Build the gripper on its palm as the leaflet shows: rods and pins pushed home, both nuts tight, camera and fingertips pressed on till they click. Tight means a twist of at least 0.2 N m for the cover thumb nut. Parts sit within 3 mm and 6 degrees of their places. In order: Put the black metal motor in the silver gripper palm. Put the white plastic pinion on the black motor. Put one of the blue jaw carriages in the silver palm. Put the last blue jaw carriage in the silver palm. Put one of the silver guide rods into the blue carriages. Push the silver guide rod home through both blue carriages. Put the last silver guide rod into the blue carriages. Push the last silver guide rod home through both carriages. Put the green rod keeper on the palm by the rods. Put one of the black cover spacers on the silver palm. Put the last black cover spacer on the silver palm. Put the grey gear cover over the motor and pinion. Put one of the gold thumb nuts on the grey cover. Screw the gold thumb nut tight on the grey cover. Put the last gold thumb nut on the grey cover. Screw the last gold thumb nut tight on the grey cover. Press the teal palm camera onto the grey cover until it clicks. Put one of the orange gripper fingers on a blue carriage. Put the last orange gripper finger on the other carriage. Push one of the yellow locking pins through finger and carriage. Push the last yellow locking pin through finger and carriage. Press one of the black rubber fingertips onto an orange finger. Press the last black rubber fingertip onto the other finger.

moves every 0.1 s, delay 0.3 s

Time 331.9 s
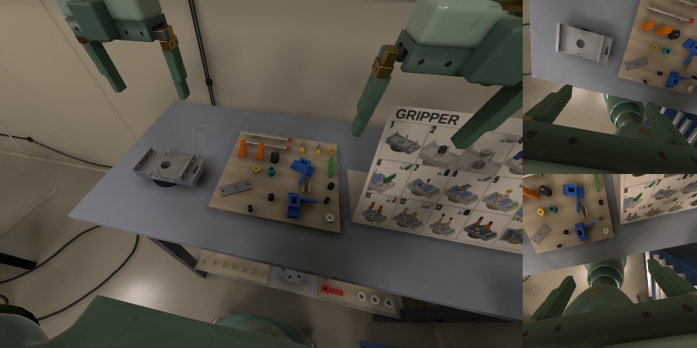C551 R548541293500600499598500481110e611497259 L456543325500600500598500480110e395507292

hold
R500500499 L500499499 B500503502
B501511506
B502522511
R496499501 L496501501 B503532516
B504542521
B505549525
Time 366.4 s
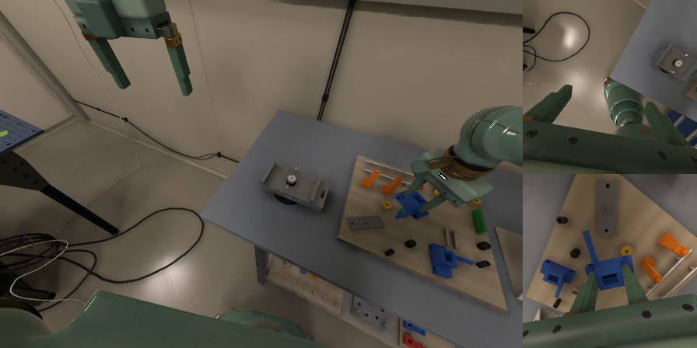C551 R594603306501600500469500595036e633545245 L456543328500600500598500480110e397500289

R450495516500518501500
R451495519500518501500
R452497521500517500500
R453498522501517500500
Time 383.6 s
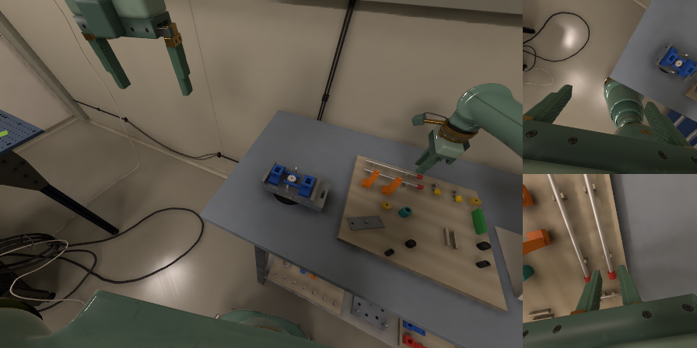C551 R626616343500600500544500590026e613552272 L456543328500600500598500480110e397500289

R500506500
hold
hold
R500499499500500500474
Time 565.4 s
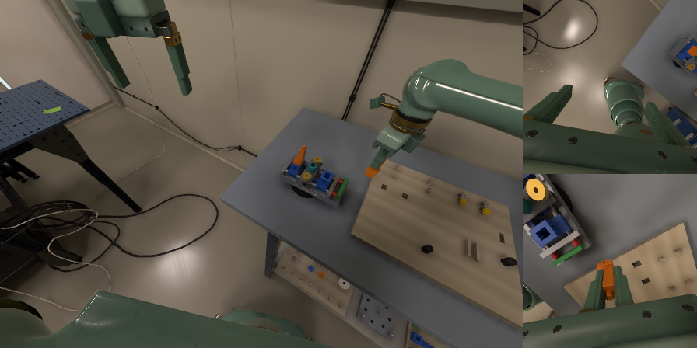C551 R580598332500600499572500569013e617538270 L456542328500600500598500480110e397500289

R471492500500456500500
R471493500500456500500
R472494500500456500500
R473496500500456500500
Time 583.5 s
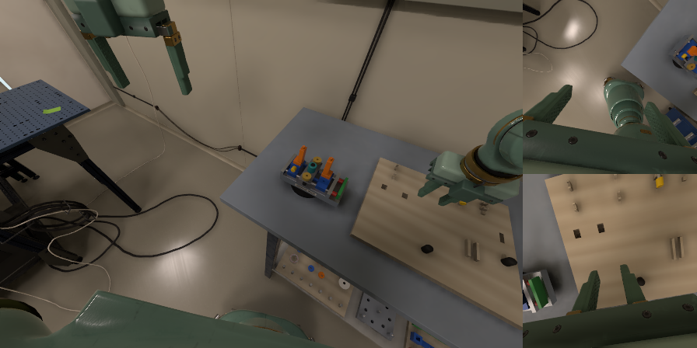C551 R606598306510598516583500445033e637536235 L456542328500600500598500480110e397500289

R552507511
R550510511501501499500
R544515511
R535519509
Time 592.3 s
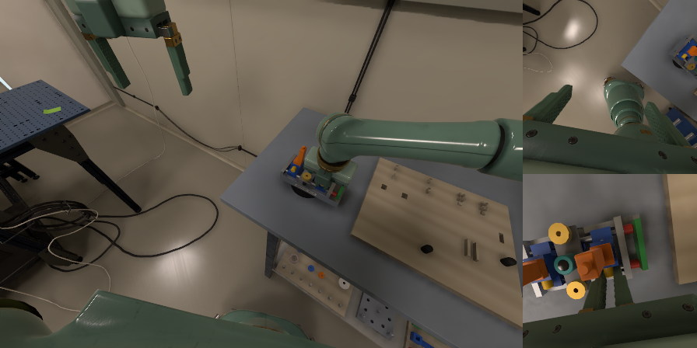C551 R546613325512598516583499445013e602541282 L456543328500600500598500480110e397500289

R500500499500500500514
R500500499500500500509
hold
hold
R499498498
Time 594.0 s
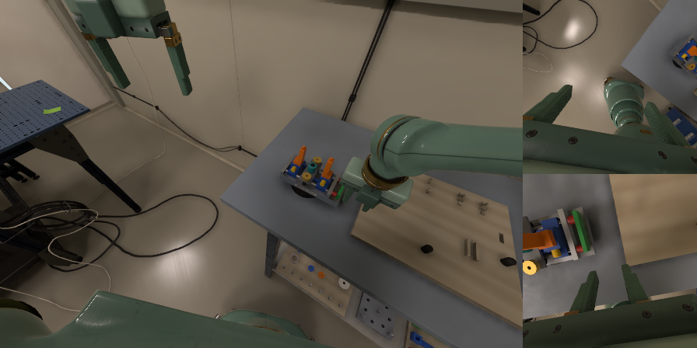C551 R560602304508599511583500444037e620533267 L456543328500600500598500480110e397500289

R548501479496500502500
R550502483496500502500
R550504487496500501500
R549507488496500501500
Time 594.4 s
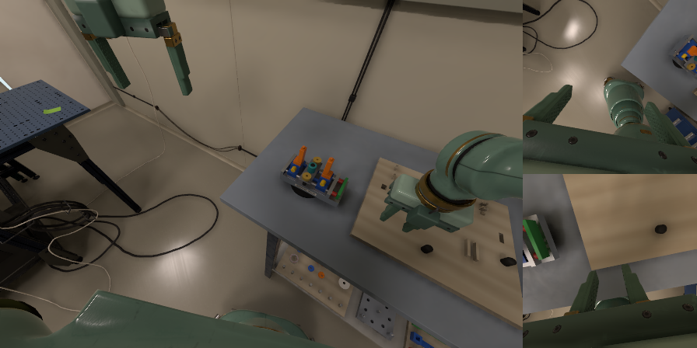C551 R580602290504600506583500445037e633535246 L456543328500600500598500480110e397500289

R541513490497500501500
R531519492498500501500
R517520496498500501500
R506516499
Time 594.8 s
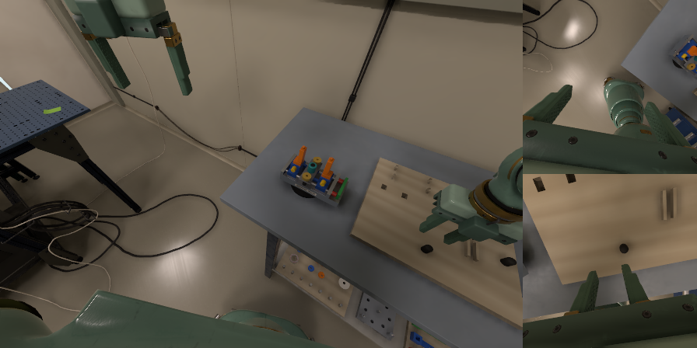C551 R600604285501600501583500445037e639537226 L456543328500600500598500480110e397500289

R501509500
hold
hold
hold
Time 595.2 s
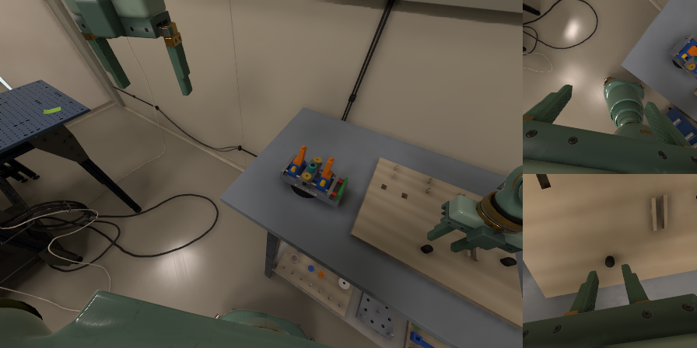C551 R606612284499600499583500445037e640540221 L456543328500600500598500480110e397500289

R500508500
R499516500
R500522499
R500523499
R500519499501500500500
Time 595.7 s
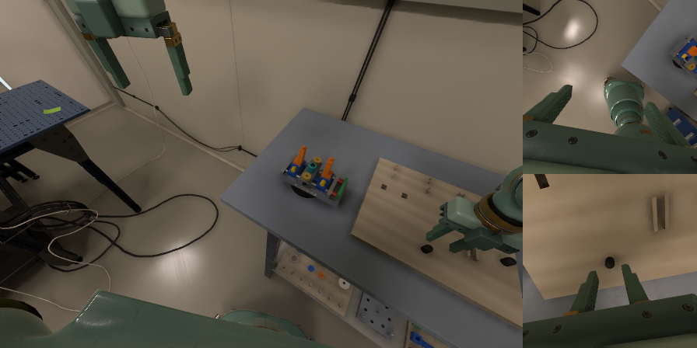C551 R607612284499600499583500445037e640540222 L456543328500600500598500480110e397500289

R500514500
R500507500
hold
hold
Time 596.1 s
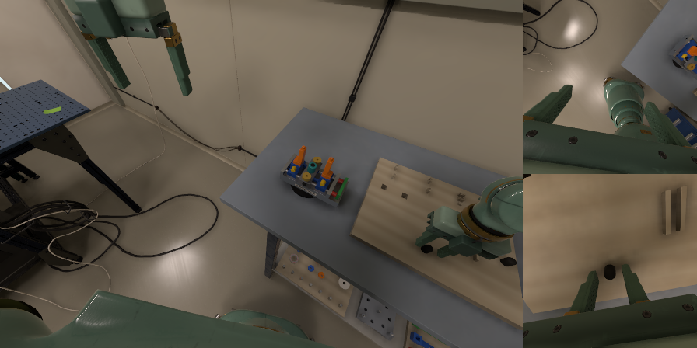C551 R606623283499600499583500445037e639543224 L456543328500600500598500480110e397500289

R500499500500500500464
hold
hold
R500500499
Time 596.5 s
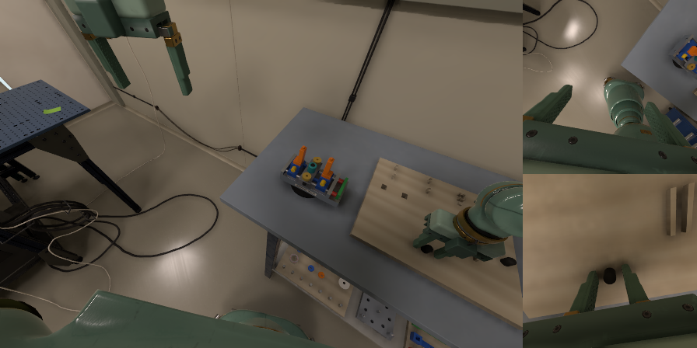C551 R606625283499600499583500445037e639543224 L456543328500600500598500480110e397500289

R500499499
R500494499
R500488500
R500485500
R499485500
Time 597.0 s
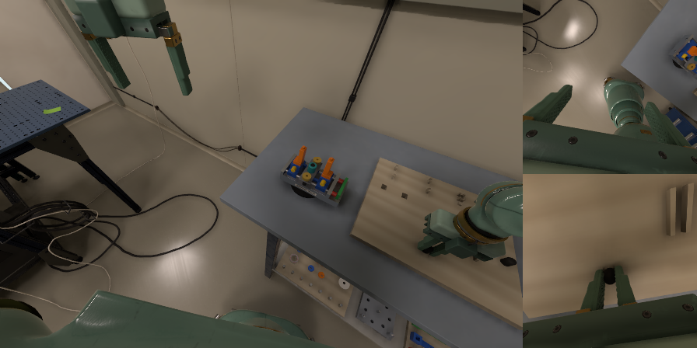C551 R606624283499600499584500445017e639543224 L456543328500600500598500480110e397500289

R499490499
R500496499
hold
hold
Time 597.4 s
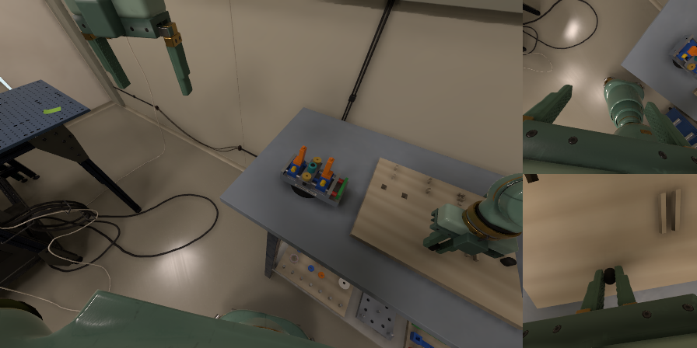C551 R606618284499600500584500445017e639542223 L456543328500600500598500480110e397500289

R498492501
R495483503
R487475510
R477471518
R469472525e493487538
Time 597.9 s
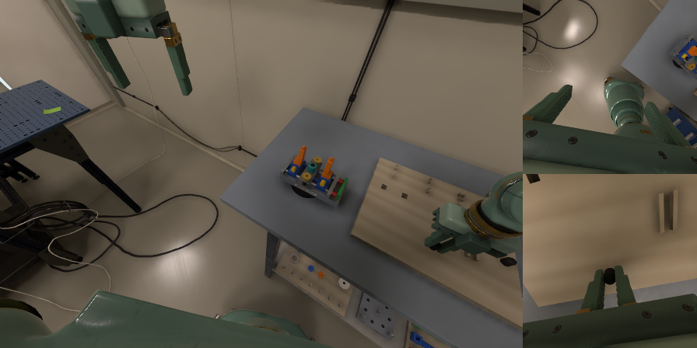C551 R606617284499600499584500445017e639541222 L456543328500600500598500480110e397500289

R464475529e489487545
R463480530e486489545
R461483531
R460484532
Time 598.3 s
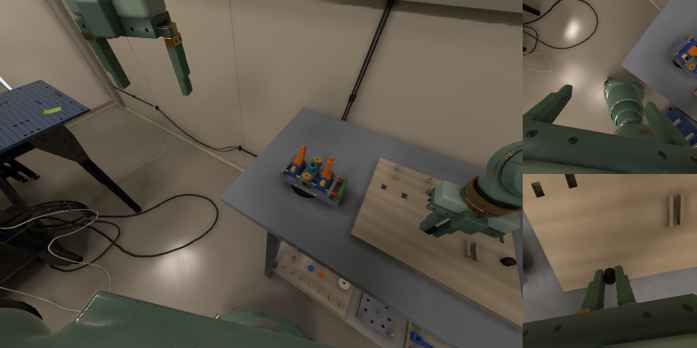C551 R597606291499600499584500445017e638538232 L456542328500600500598500480110e397500289

R460484531
R461484531
R461484532
R460484532501499500500
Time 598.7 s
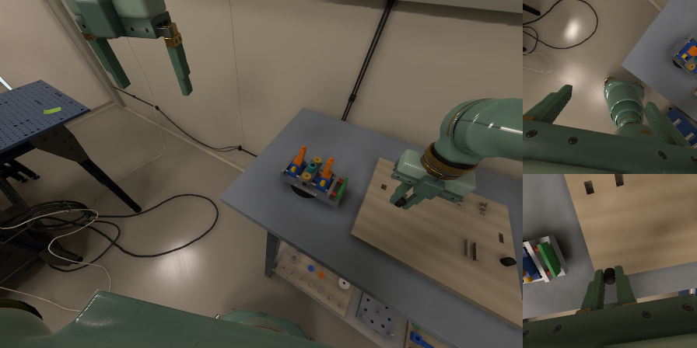C551 R583599302500600499584499445017e630533252 L456543328500600500598500480110e397500289

R460485531
R461485531
R461485532
R461485532
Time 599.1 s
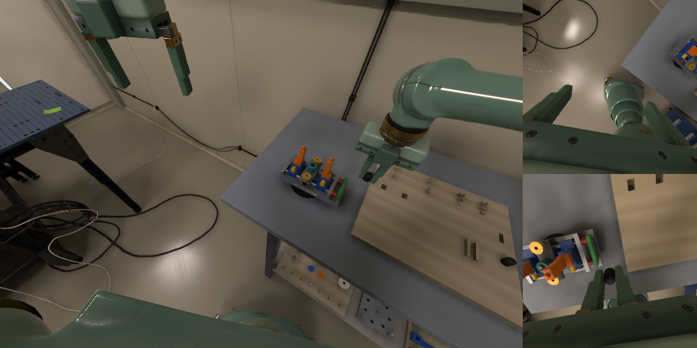C551 R567592316500600499584499445017e617528269 L456543328500600500598500480110e397500289

R461487532
R461491531
R465496528
R476504520
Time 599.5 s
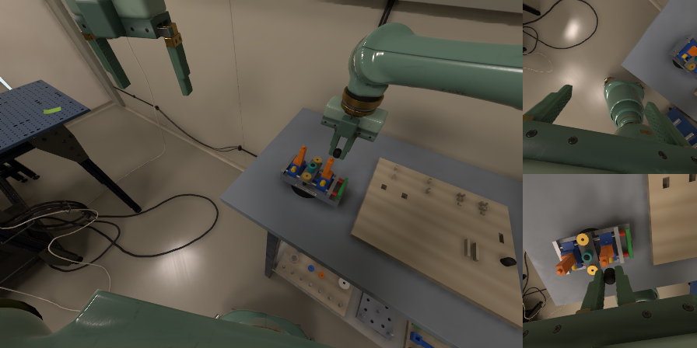C551 R548585331500600498584499446017e600525282 L456543328500600500598500480110e397500289

R489511510
R498514504
R501512501
R501507500
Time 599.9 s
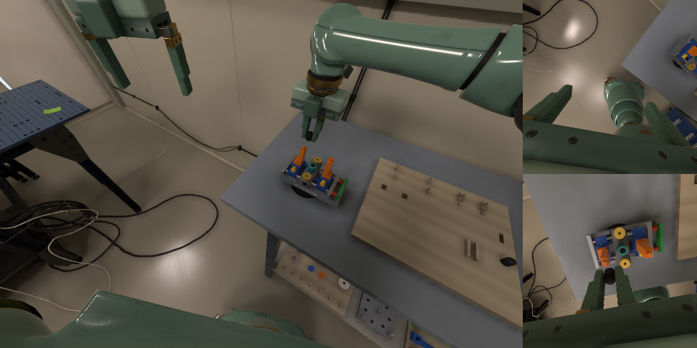C551 R533584343500600499584499446017e582525289 L456543328500600500598500480110e397500289

hold
hold
hold
hold
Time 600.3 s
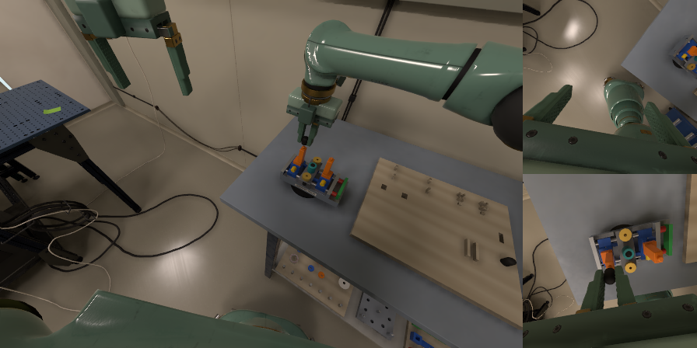C551 R532589344500600499584500446017e581528290 L456543328500600500598500480110e397500289

R500504499
R500508499
R500509499
R500508499
R500508499500499500500
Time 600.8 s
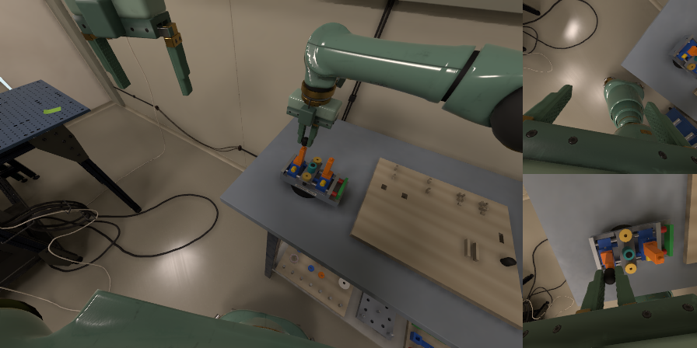C551 R532590344500600499584500446017e581529290 L456543328500600500598500480110e397500289

R500510499
R500509499
R500507500
hold
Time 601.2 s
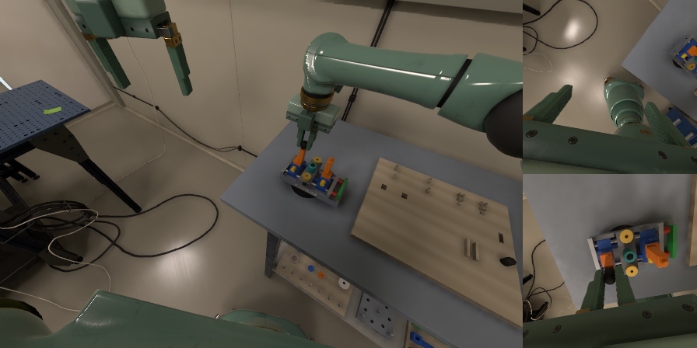C551 R532593344500600500584500446017e581531291 L456543328500600500598500480110e397500290

R500506499
hold
hold
R500503499
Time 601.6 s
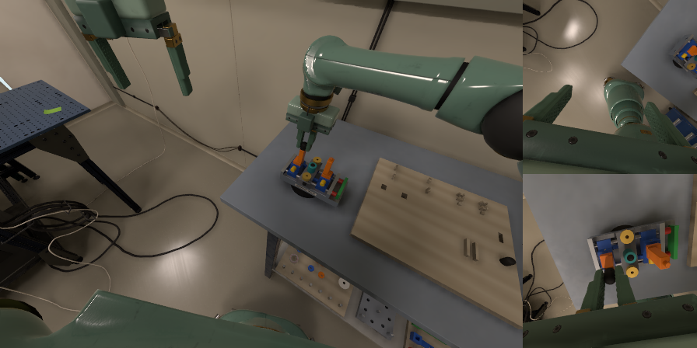C551 R532594344500600500584500446017e581532291 L456543328500600500598500480110e397500290

R500501499
R500499499
R500497499
hold
R500497500
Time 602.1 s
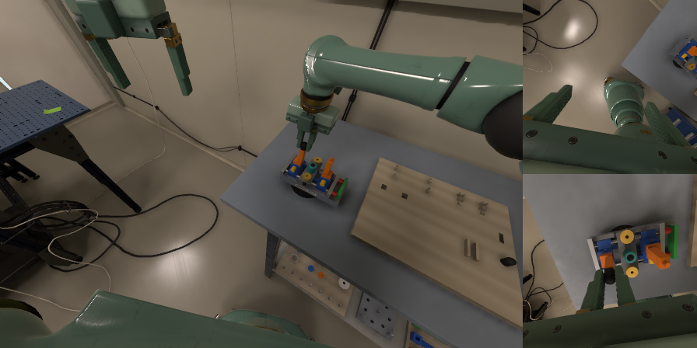C551 R532593344500600499584500446017e581531290 L456543328500600500598500480110e397500289

R500498500
hold
hold
hold
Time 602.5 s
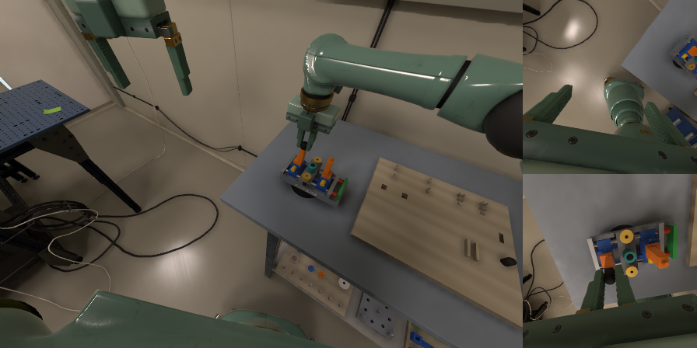C551 R532593344500600499584500446017e581531290 L456543328500600500598500480110e397500289

hold
R500500499
R500502499500500500515
R500501499500500500508
hold
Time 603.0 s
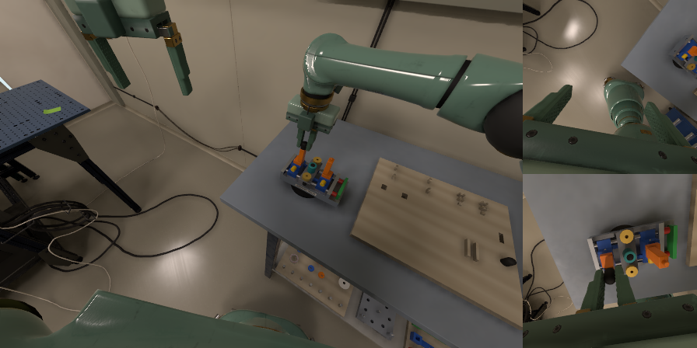C551 R532593344500600499584500446017e581531290 L456543328500600500598500480110e397500289

hold
R500499500
R500492500
R500483499500501500500
R502473498500504500500
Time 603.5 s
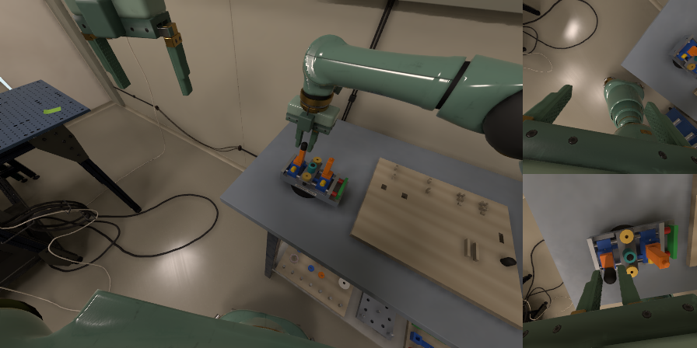C551 R532593344500600499584500446025e581531290 L456543328500600500598500480110e397500289

R506467495500507500500
R517468490500512500500
R529475483500517500500
R540487477499519500500
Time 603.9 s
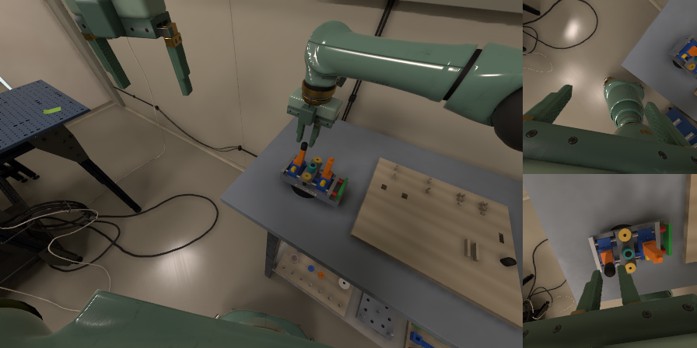C551 R532589344500600499584500445025e581527290 L456543328500600500598500480110e397500289

R546497473499519500511
R549507472499518500500
R549512472499518500500
R549514472499517500500
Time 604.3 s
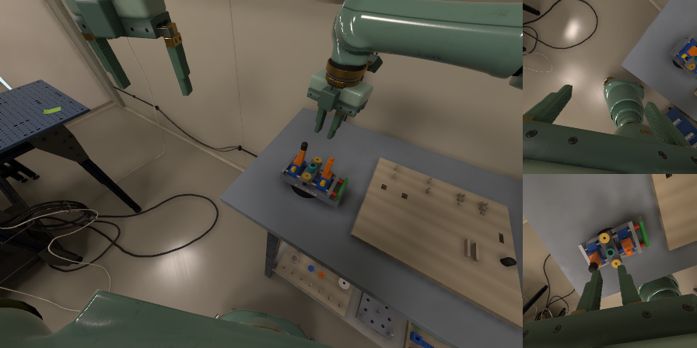C551 R544577337500600500569500428025e593518284 L456543328500600500598500480110e397500289

R549514471500517500500
R549514471500517500500
R548515472499517500500
R548515472499517500500
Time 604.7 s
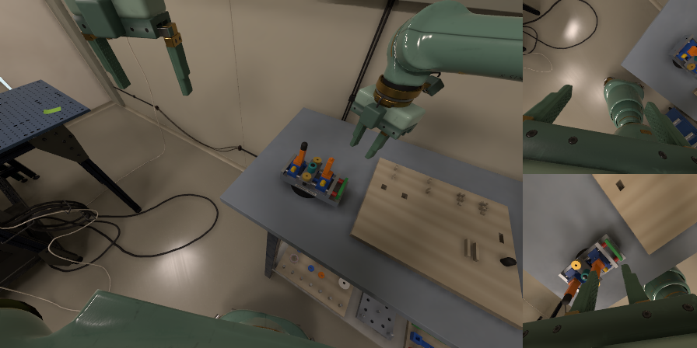C551 R564581326500600499548500412036e612518271 L456543328500600500598500480110e397500289

R549515472499517500500
R549515472499517500500
R549515472500517499500
R548514472500517499500
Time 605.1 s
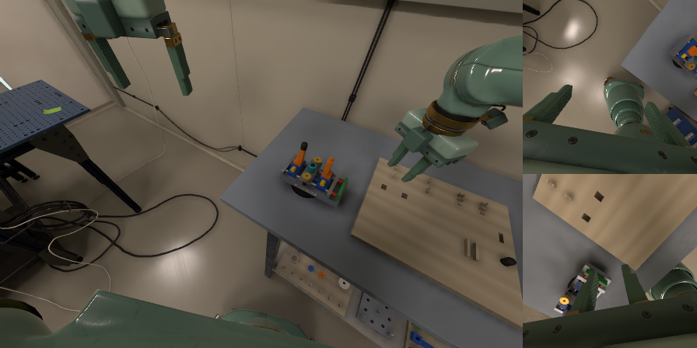C551 R584587314499600500524500403036e627522255 L456543328500600500598500480110e397500289

R548514472499517500500
R548514472499517500500
R548514472500517499500
R547514473500516499500
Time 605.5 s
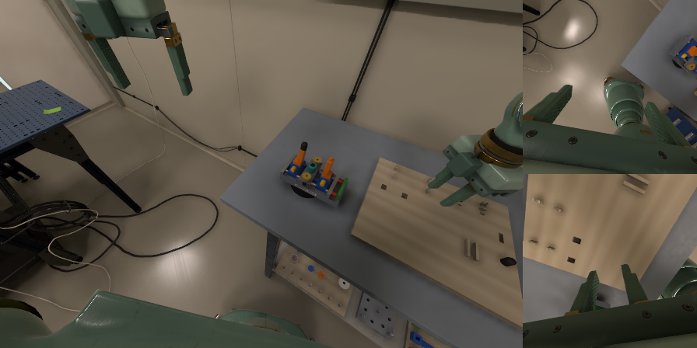C551 R605593302499600500499500400036e636528237 L456543328500600500598500480110e397500289

R547514473500516500500
R548515473500517500500
R547515473500517499500
R543515475499516499500
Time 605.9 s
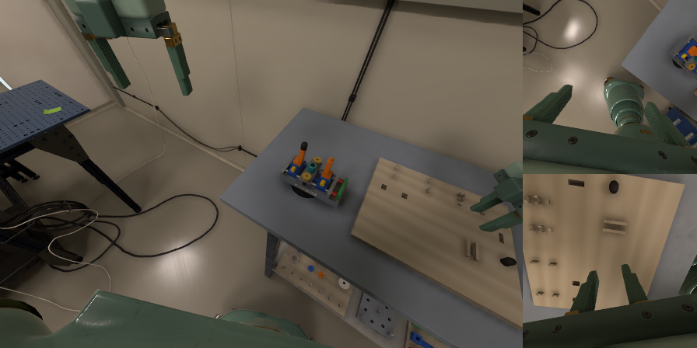C551 R626599291499600500474500403036e640534220 L456543328500600500598500480110e397500289

R537516478499514500500
R523517487500509499500
R509517495
R501510499
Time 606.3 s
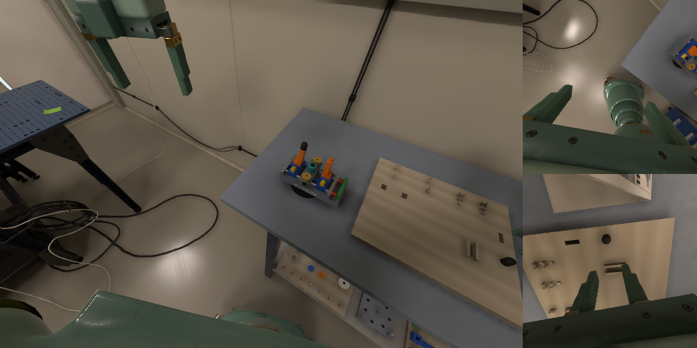C551 R645606280499600500452499412036e640539208 L456543328500600500598500480110e397500289

R500503500500500500500
hold
hold
hold
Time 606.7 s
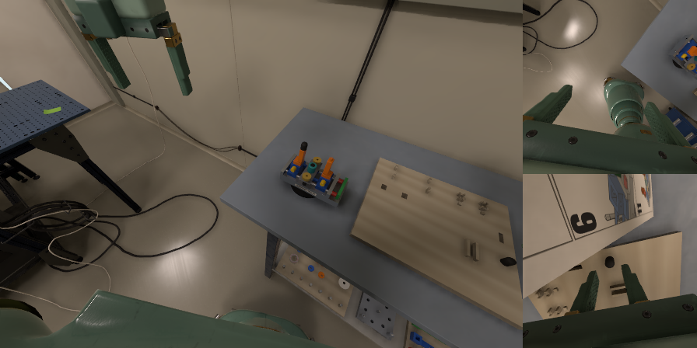C551 R652612276500600500445500417036e639539207 L456543328500600500598500480110e397500289

R499507500
R500515500
R500522500
R500523500
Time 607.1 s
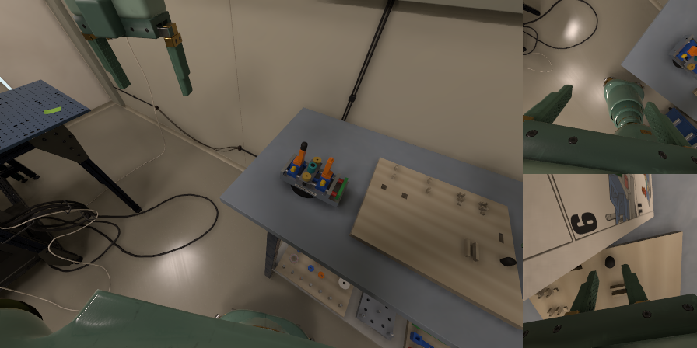C551 R652612276499600500445500417036e639539207 L456543328500600500598500480110e397500289

R500519499
R500513499
R500507499
hold
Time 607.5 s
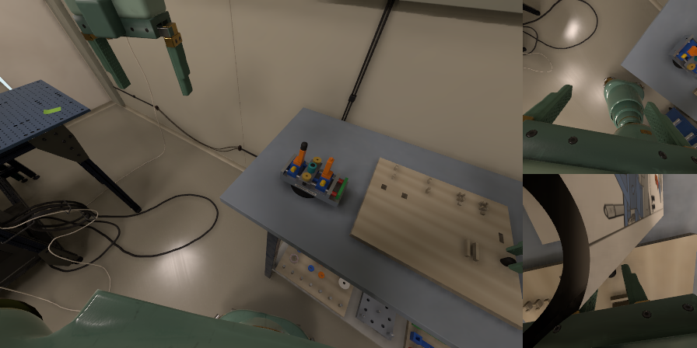C551 R651622276499600499445499417036e640540210 L456543328500600500598500480110e397500289

hold
R500499500501500500464
hold
hold
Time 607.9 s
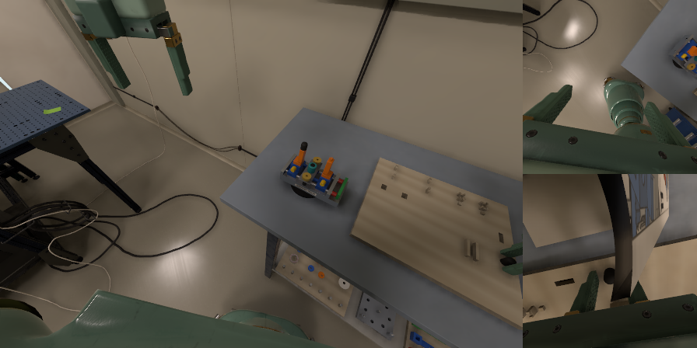C551 R652625276499600500445499417036e640540211 L456543328500600500598500480110e397500289

hold
R500498500
R499494500
R499489500
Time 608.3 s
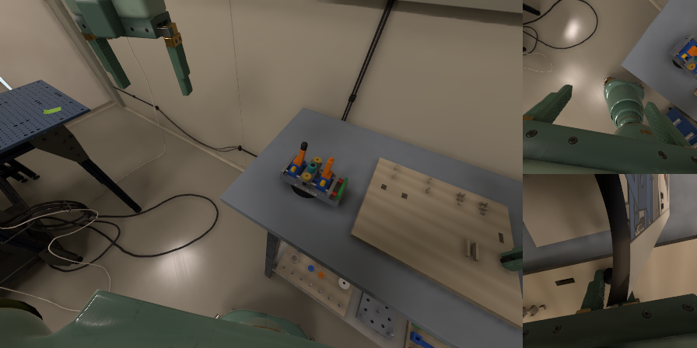C551 R652624276499600500445500417017e640540210 L456543328500600500598500480110e397500289

R500485499
R500484499
R500490500
R500497500
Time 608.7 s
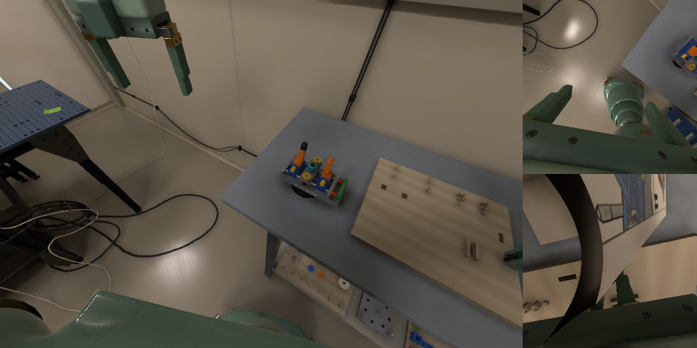C551 R651621276499600501445500417017e640540209 L456543328500600500598500480110e397500289

hold
hold
hold
R496492501500498500500
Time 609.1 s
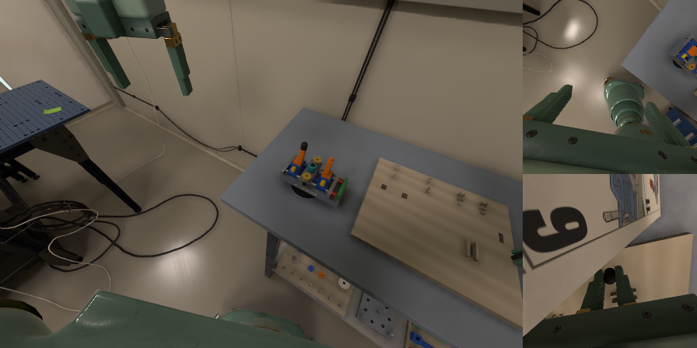C551 R652618276499600500445500417017e640540208 L456543328500600500598500480110e397500289

R492485504500495500500
R481480510499489500500
R470479516499485500500
R462480521500483500500
R458482523500482500500
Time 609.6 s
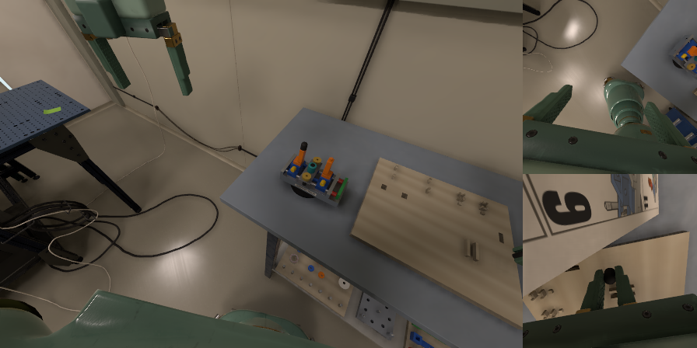C551 R650615277499600501447500415017e639540208 L456543328500600500598500480110e397500289

R457484523499481500500e501490526
R456485524499481500500e499488529
R455485524500482501500e497488532
R455485524500482501500
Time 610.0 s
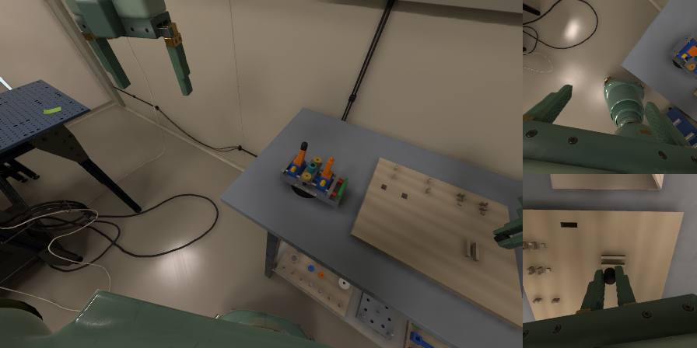C551 R638608284500600500466500406017e640538214 L456543328500600500598500480110e397500289

R455485524500481500500
R455486524500481500500
R455486524500482501500
R455485524500482501500
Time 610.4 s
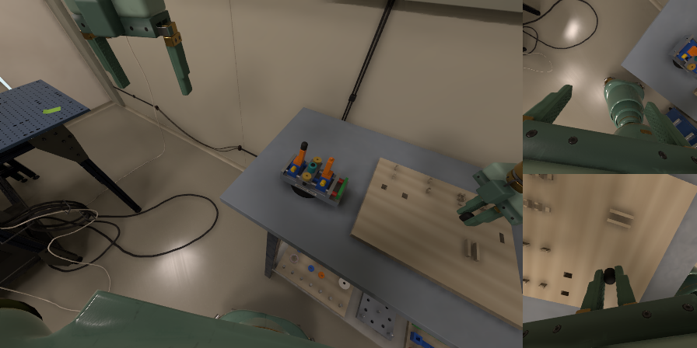C551 R616600295500600499496499400017e639532228 L456542328500600500598500480110e397500289

R455485524500481500500
R456485524501482500500
R455485524501482501500
R455486524500482501500
